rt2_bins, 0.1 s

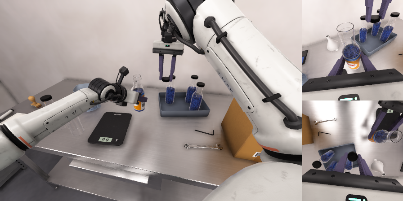R 559 -412 244, 0 0 -100, 79 61 0, 40. L 594 -274 154, 41 -69 -60, -86 -51 0, 57. Camera 143 -48 491, 68 -45 -58, -55 -83 0

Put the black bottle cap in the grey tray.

0 127 120 112 128 127 124 195 133 141 126 128 128 130 160
